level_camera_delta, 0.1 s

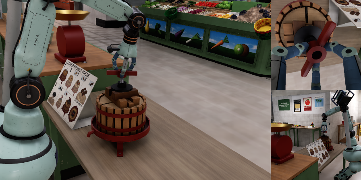R -46 355 1124, -20 96 17, -5 -18 98, 34, tips 0 -26 146, 21 13 146, -22 13 146. Base. Camera 701, 2 37 93, 100 -4 0

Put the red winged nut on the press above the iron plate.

R500509500500500500486t500526486i470483480m531480479 B500500500
